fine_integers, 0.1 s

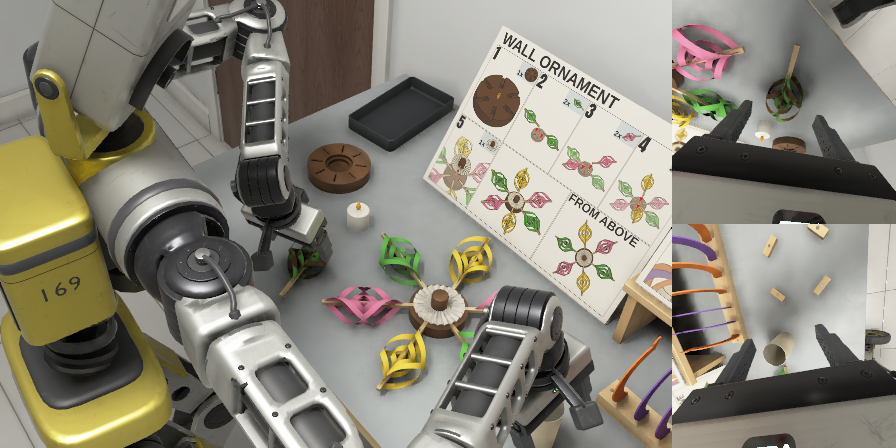R 373 -437 134, 28 -18 -94, -96 -14 -25, 84. L 293 34 77, 35 21 -91, -50 87 0, 85. Base. Camera -127 -742 974, 38 61 -70, 85 -53 0
37328,-43668,13396,-22751,20321,-5144,8361,29347,3427,7708,-7021,26422,1556,8533,0,0,0

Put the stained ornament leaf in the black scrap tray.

37315,-43680,13357,-22751,20325,-5142,8361,30002,3819,5781,-7023,26399,1517,8533,-3,0,0
